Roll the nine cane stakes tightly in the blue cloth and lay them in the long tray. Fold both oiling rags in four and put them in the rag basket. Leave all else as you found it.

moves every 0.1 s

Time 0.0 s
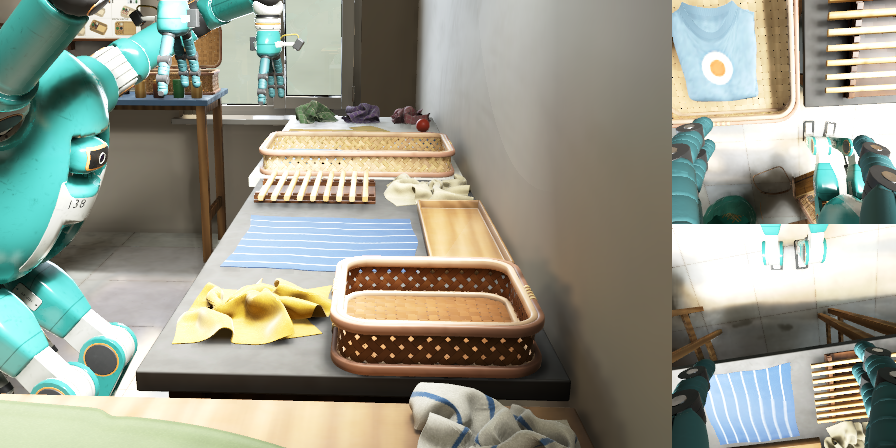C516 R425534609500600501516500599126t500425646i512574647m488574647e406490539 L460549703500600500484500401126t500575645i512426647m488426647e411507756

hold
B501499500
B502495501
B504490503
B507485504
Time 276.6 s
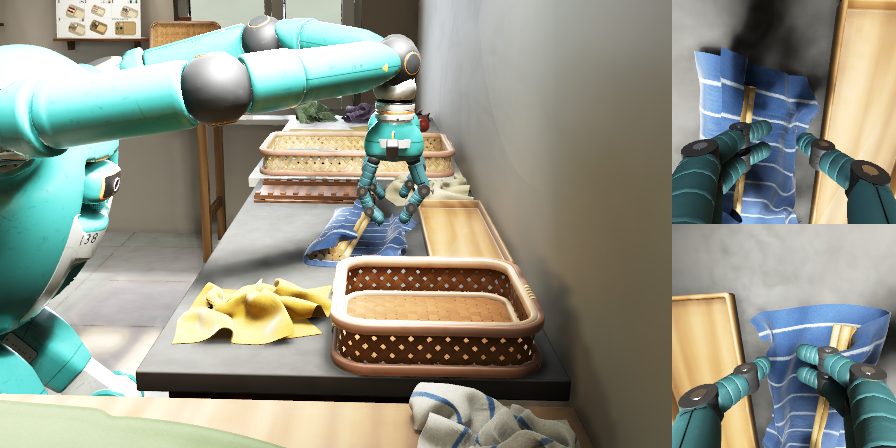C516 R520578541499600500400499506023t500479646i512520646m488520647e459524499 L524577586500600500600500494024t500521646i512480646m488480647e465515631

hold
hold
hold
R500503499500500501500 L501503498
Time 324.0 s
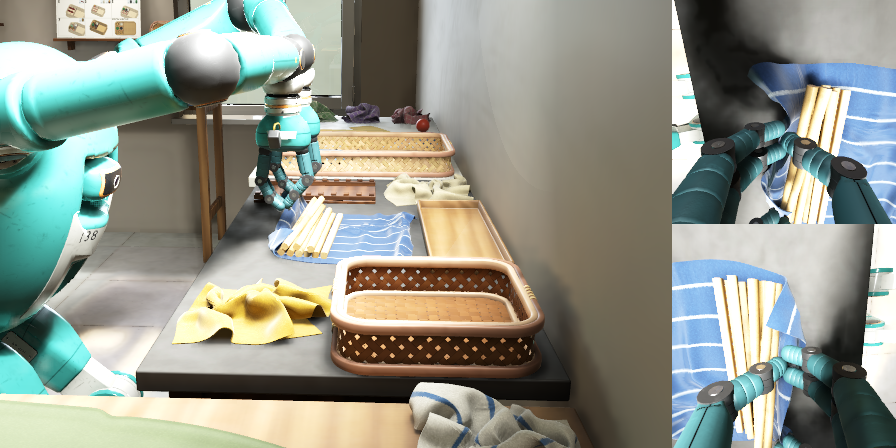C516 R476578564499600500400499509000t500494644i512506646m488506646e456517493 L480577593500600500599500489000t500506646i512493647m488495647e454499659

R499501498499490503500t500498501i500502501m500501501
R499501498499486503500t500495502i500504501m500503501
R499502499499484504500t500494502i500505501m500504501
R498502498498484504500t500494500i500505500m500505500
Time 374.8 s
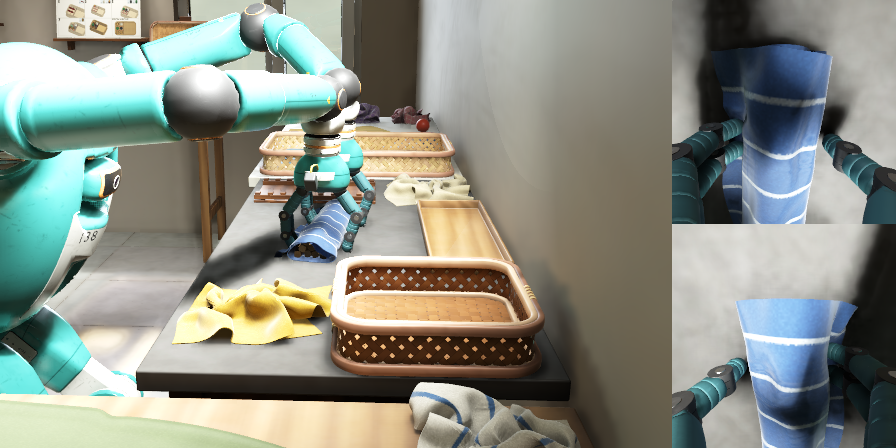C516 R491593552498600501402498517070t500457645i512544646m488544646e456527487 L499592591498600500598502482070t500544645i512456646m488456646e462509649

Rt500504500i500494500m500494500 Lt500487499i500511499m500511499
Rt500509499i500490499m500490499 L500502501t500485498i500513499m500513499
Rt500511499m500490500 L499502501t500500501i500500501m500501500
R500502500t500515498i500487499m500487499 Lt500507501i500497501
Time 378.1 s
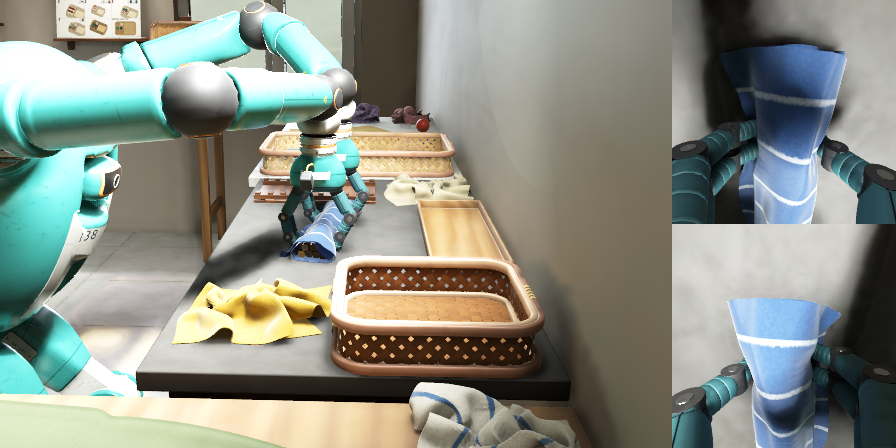C516 R490592553498600501402498517046t500467646i512531647m488530647e456526487 L497592591498600500598502482045t500533645i512472646m488471646e461508650

hold
Rt500504499
Lt500493499
Rt500505500
hold
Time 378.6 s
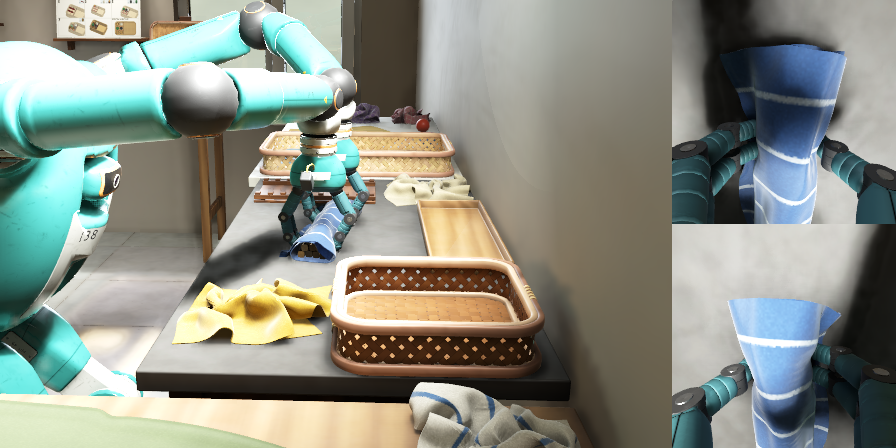C516 R490592553497600501402497517046t500468645i512531647m488530647e456526487 L497591591498600500598502482045t500533645i512472646m488471646e461508650

Ri500497500
Rt500505499m500498500
hold
Ri500497499
Rt500505499
hold
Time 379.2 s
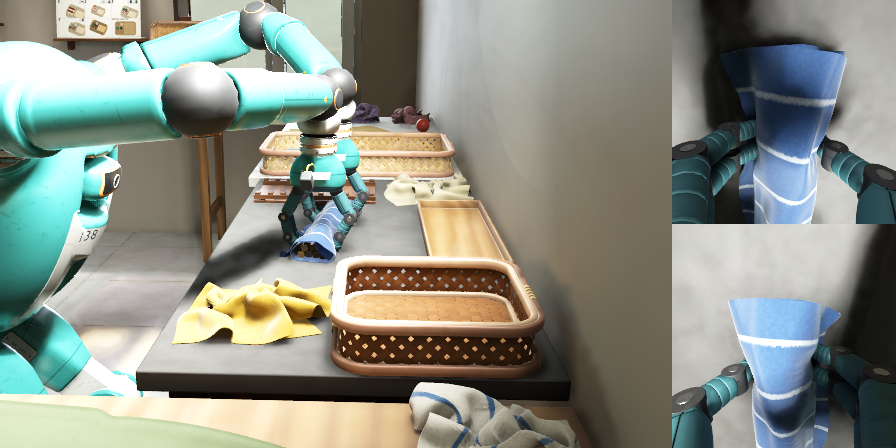C516 R490592553498600501402497517045t500468646i512531647m488530647e456526487 L497591591498600500598502482045t500533645i512472646m488471646e461508650

Rt500506499
Ri500496500
hold
hold
Ri500496499
Rm500497499
hold
Ri500495499
Rt500507499m500497500
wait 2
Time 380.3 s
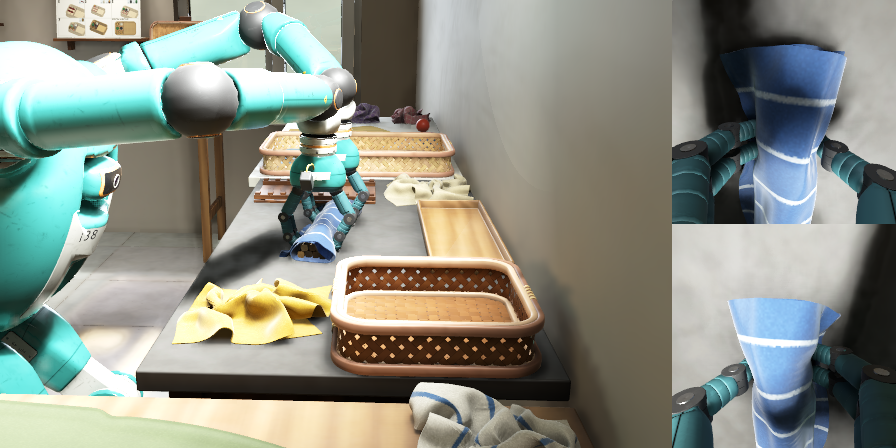C516 R490592553498600501402498517045t500468646i512531646m488530647e456526487 L497591591498600500598502482045t500533645i512472646m488471646e461508650

hold
Rt500507498
hold
hold
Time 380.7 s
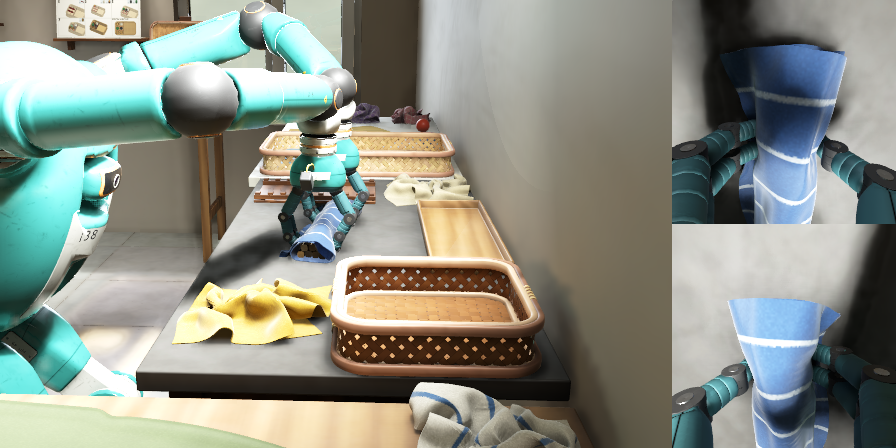C516 R490592553498600501402497517045t500468645i512531646m488530647e456526487 L497591591498600500598502482045t500533645i512472646m488471646e461508650

hold
Rt500507499
hold
Ri500494500
Rm500496500
Rt500508499
Ri500494499m500496499
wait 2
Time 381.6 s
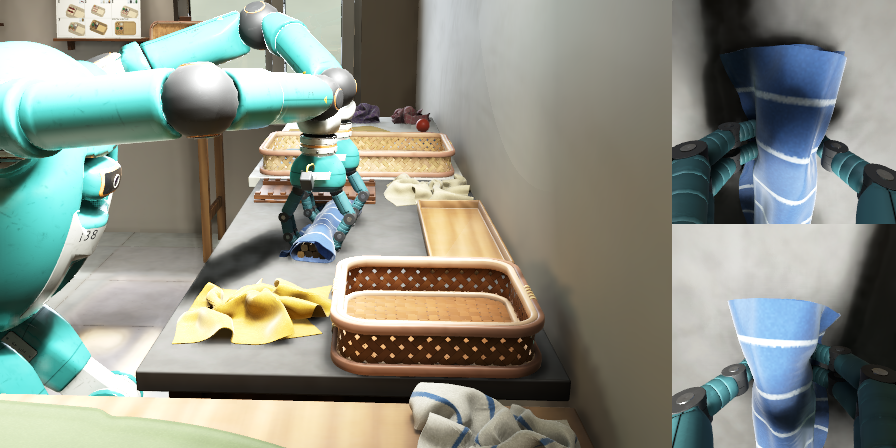C516 R490592553497600501402497517045t500468646i512530647m488530647e456526487 L497591591498600500598502482045t500533645i512472646m488471646e461508650

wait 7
Rt500509498i500494498
hold
hold
hold
Ri500493499
Rm500495499
hold
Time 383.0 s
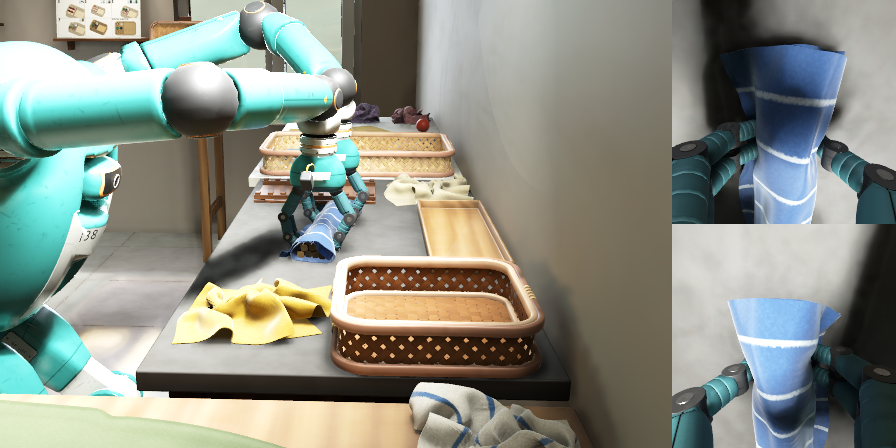C516 R490592553498600501402497517045t500469645i512531646m488530646e456526487 L497591591498600500598502482045t500533645i512472646m488471646e461508650

Rt500505499i500496500m500497500 Lt500491498i500506499m500506499
Rt500506499m500496500 Lt500490498i500507499m500507499
Rt500508498i500494499m500494499 L499502500
hold
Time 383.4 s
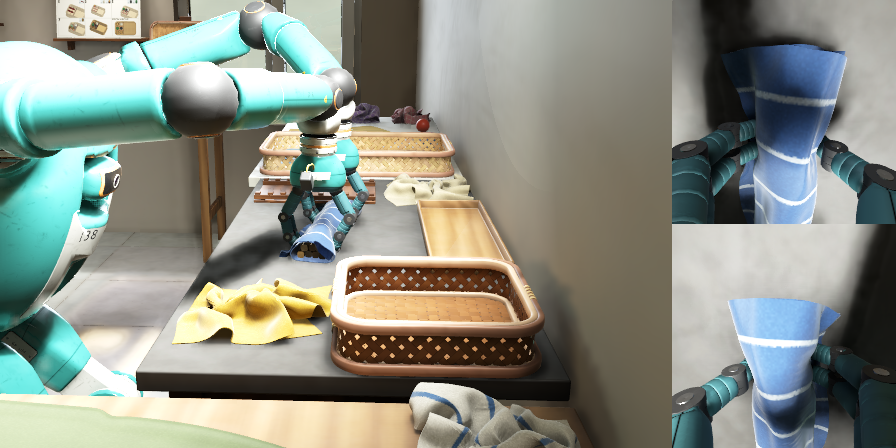C516 R490592553497600501402497517045t500469645i512530647m488530647e456526487 L497591591498600500598502482044t500533645i512472646m488471646e461508650

hold
Rt500510498i500493499m500493499 Lt500488497i500509498m500509498
Rt500515497i500489498m500489498 Lt500483495i500512497m500513497
R499502500t500518495i500487497m500487497 Lt500482495i500513497
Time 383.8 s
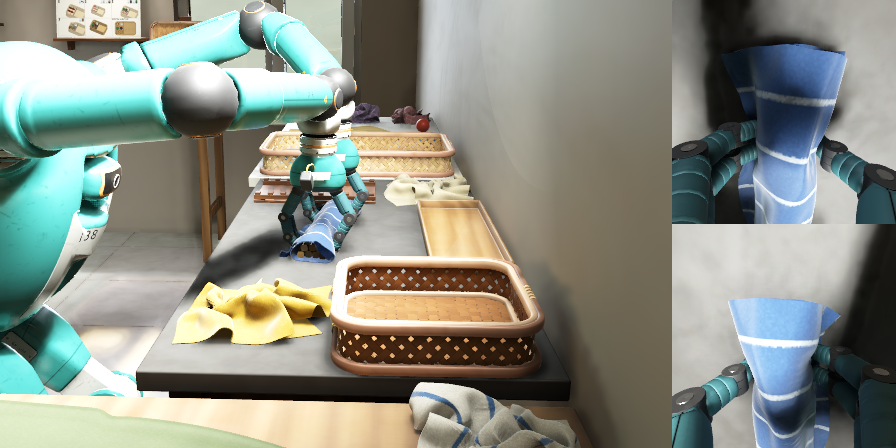C516 R490592553497600501402497517044t500469645i512530646m488530647e456526487 L497591591498600500598502482042t500532645i512473646m488472646e461508650

Rt500519495m500486497 L499502501
Ri500487497
R499502500 Lm500513498
Ri500487497
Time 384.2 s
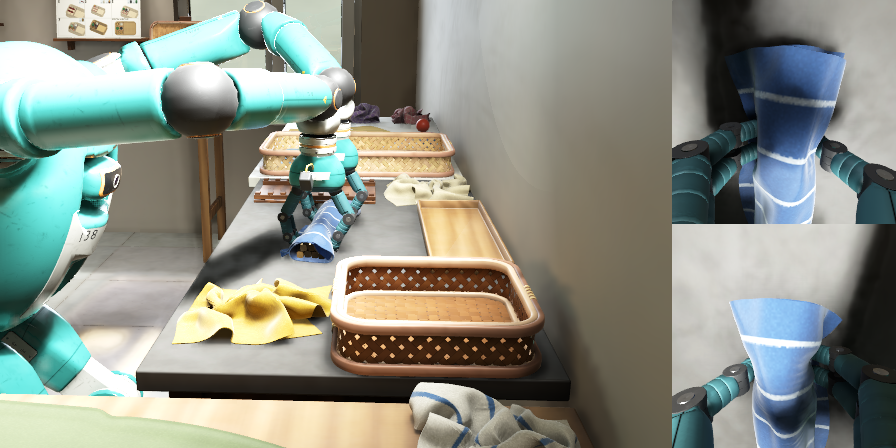C516 R489592553497600501402497517042t500470645i512529646m488530647e456526487 L497591591498600500598502482042t500531645i512473646m488472646e461508650

R499502500m500486497 Lt500482496
hold
R499502500 Lm500513497
L499503501i500513497
R498502500
L499503501
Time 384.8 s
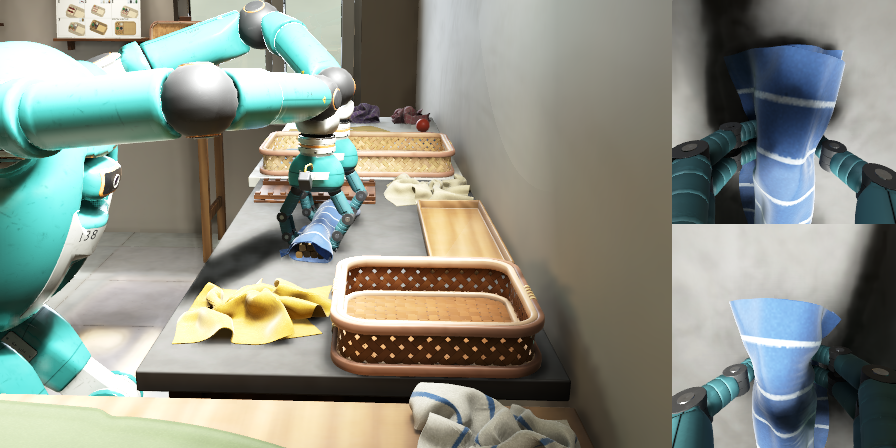C516 R489592553497600501402497517042t500470645i512529646m488530647e456526487 L497591591498600500598502482041t500531645i512473646m488472646e461508650

Lt500482495
hold
hold
hold
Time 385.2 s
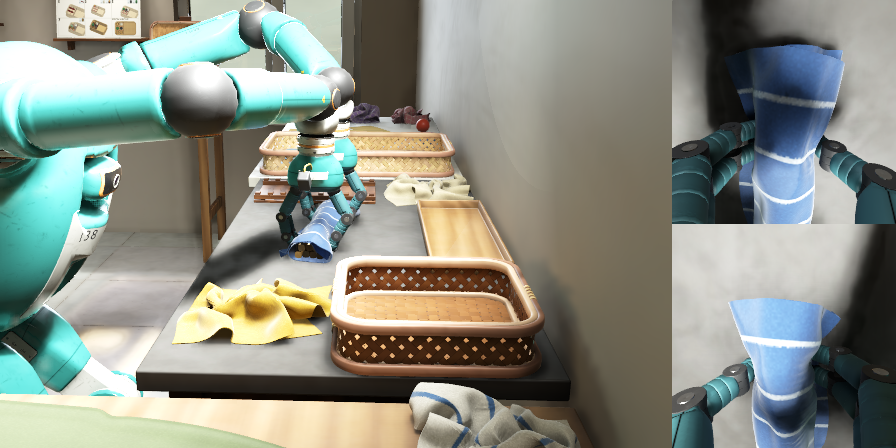C516 R489592553497600501402497517042t500470645i512529646m488530647e456526486 L496591591498600500598502482041t500531645i512473646m488472646e461508650

R499502500 L499503501
hold
R499502500 L499503501
R499502500
L499503501
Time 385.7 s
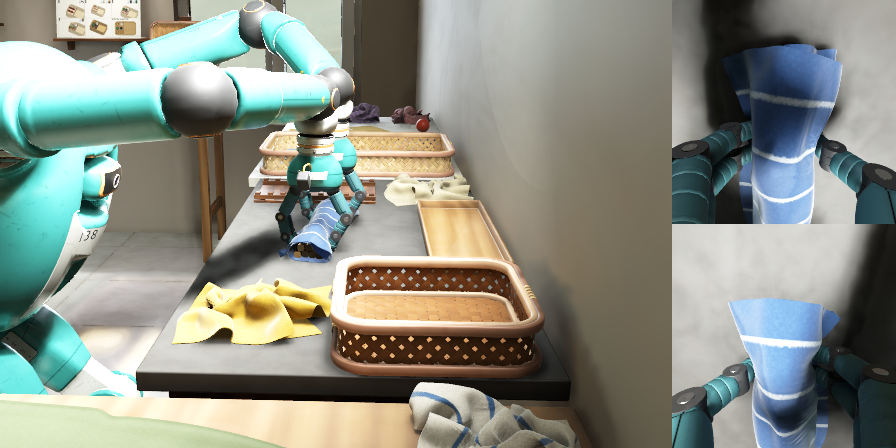C516 R488592553497600501402497517042t500470645i512529646m488530647e456526486 L496591591498600500598502482041t500531645i512473646m488473646e461508651

R499502500
L499503501
R499502500
L499503501
R499502500
hold
R499502500
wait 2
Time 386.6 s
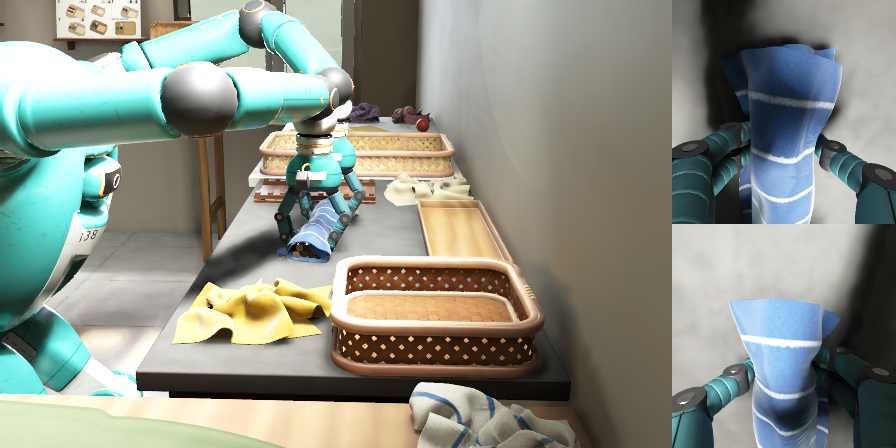C516 R488592553497600501402497517042t500470645i512529646m488530647e456526486 L496591591498600500598502482041t500531645i512473646m488473646e461508651

hold
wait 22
Rt500512497i500491498m500491498
R500501500t500503500i500498500m500497500
R500501500500500499500t500496500i500503500m500503500
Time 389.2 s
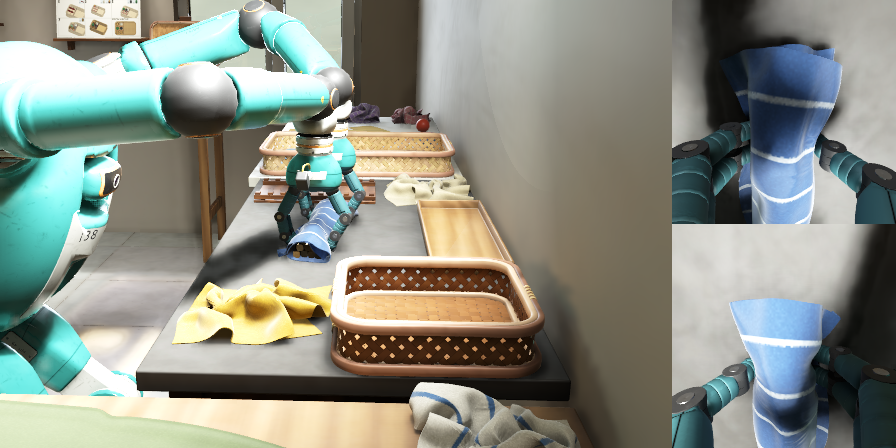C516 R488592553497600501402497517044t500469645i512530646m488530647e456526486 L496591591498600500598502482041t500531645i512473646m488473646e461508651

R501501500t500496500i500504500m500504500
R502501499t500495500i500505500m500505500
R503501499t500495500i500504500m500506500
R502500500499500499500i500504500m500507500
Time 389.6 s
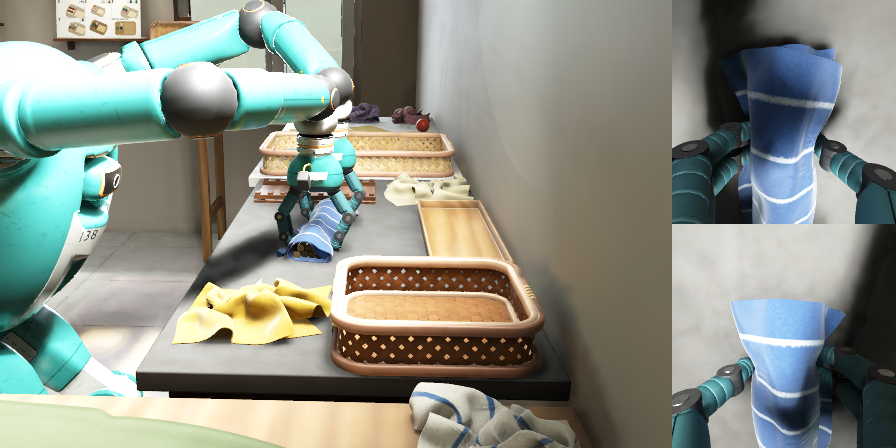C516 R489592553498600501402498517054t500463645i512535646m488535646e456526486 L496591591498600500598502482041t500531645i512473646m488473646e461508651

R502500500t500497500i500504500m500507500
R502500500500500499500t500496500i500505500m500508500
R503500499t500497500i500503500
R503500499500500499500t500496500i500504500m500507499
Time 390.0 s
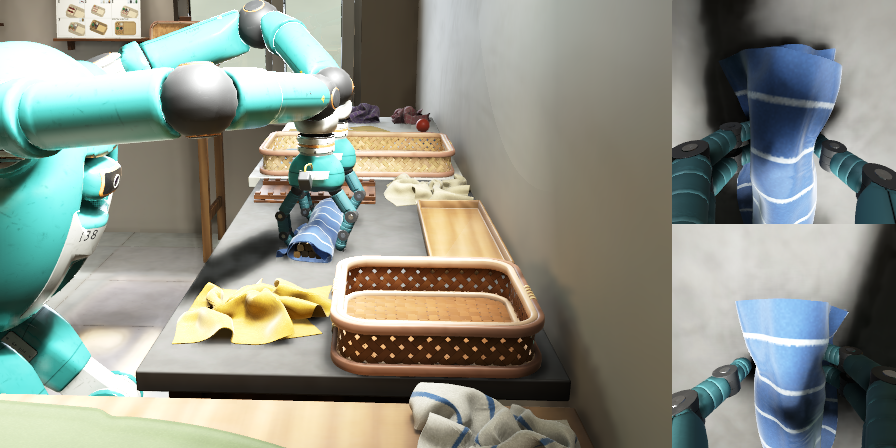C516 R490592553500600500402500517064t500460645i512539646m488542646e456526486 L496591591498600500598502482041t500531645i512473646m488473646e461508651

hold
R502500500t500496500i500505500m500505500
R503500500500500499500m500500501
Rt500495500i500505500m500500501
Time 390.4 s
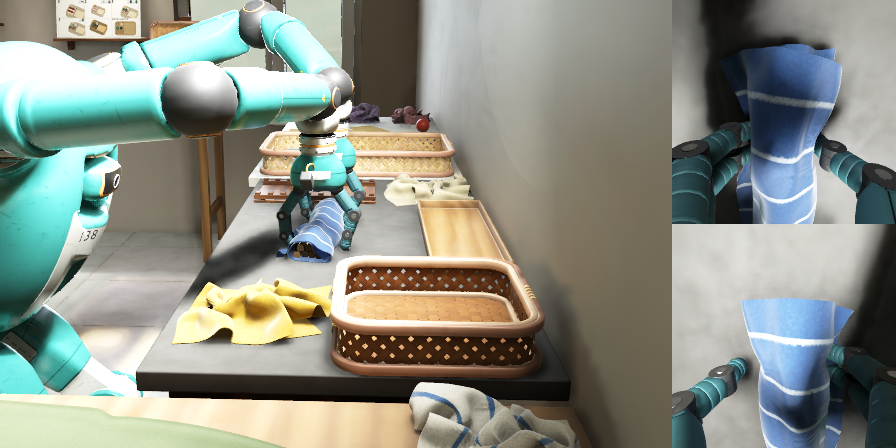C516 R491592553501600500402501517072t500456645i512544646m488547646e456526486 L496591591498600500598502482041t500531645i512473646m488473646e461508651

R502500500
R503500499500500499500t500495500i500504500m500501500
Rm500502500
R502500500t500496500i500504500m500503500
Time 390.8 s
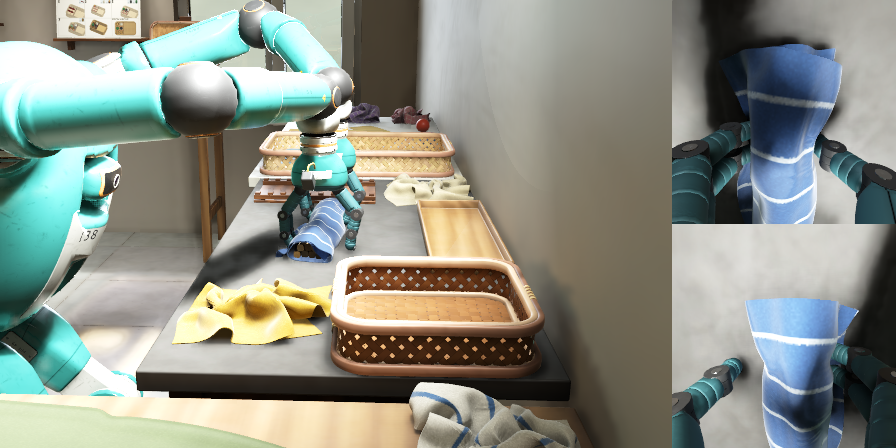C516 R492592552502600500402502517079t500451645i512548646m488548647e456526486 L496591591498600500598502482041t500531645i512473646m488473646e461508651

R503501500499500499500m500503500
Ri500502500m500503500
hold
R499502500500500499500
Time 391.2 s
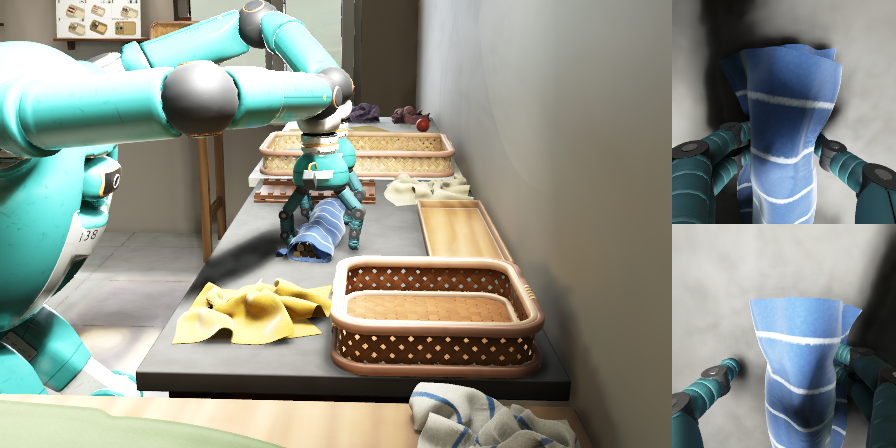C516 R492592552503600500402503517084t500449645i512550646m488550646e456526487 L496591591498600500598502482041t500531645i512473646m488473646e461508651

R497502500
R496503500
R494503501
R493503501
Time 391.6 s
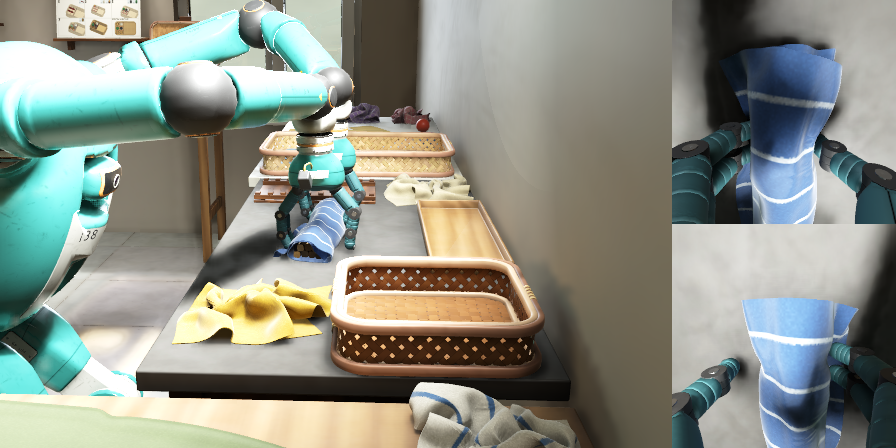C516 R491592553503600500402503517084t500449645i512550646m488550646e456526486 L496591591498600500598502482041t500531645i512473646m488473646e461508651

R492503501
R492503501
R492503501i500500501
R493503501
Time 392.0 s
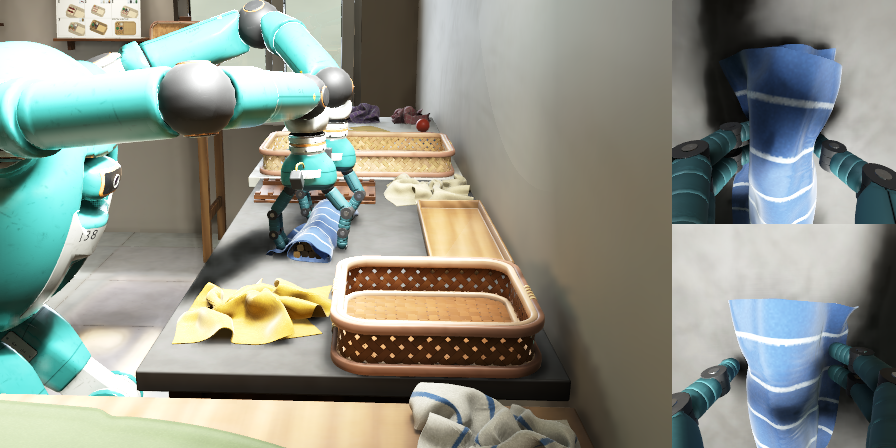C516 R487592553503600500402503517083t500449645i512549647m488550646e455526485 L496591591498600500598502482041t500531645i512473646m488473646e461508651

R492503501i500501501
R492503501e499495499
R494503500m500501501e499496499
R495503500i500503500
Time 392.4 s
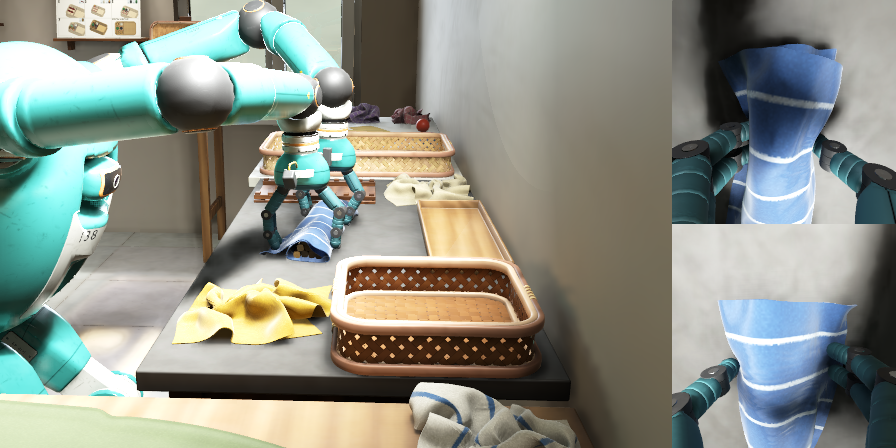C516 R485592554503600500402503517083t500449645i512548647m488549647e455524485 L496591591498600500598502482041t500531645i512473646m488473646e461508651

Ri500504500
hold
Rm500503500
hold
Ri500502500
Rm500504500
R499503500
R498503500
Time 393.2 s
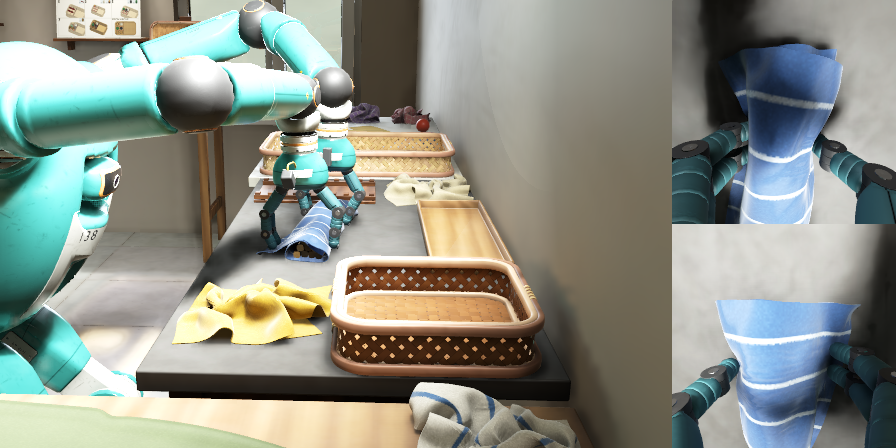C516 R484592554503600500402503518084t500449645i512550647m488549647e455524485 L496591591498600500598502482041t500531645i512473646m488473646e461508651

R497502500500500501500
R498500500500500502500t500501500i500501500m500501500
R500497500500500503500t500505500i500497500m500497500
R501494500501500504500t500511500i500492500m500492500
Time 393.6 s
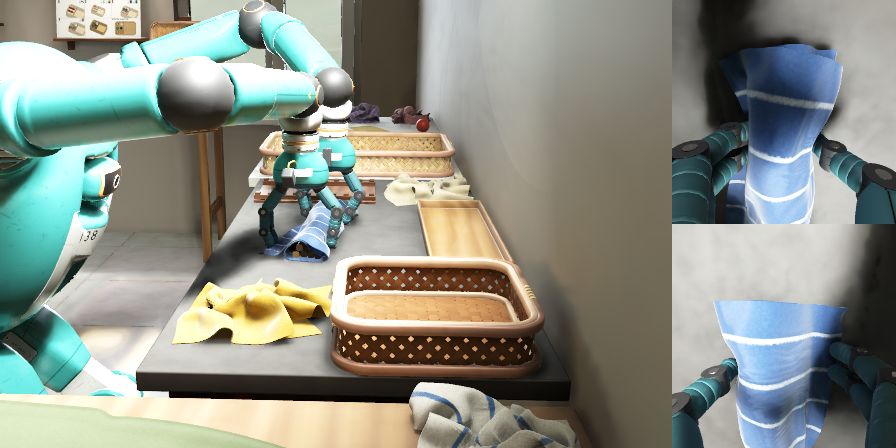C516 R483591554499600500402499518081t500451645i512550647m488549647e455525485 L496591591498600500598502482041t500531645i512473646m488473646e461508651

R502494500501500503500t500517500i500488500m500487500
R503495499t500514499i500489499m500489499
R503496500t500497500i500500499m500501500
R503496500t500490500i500502500m500502500
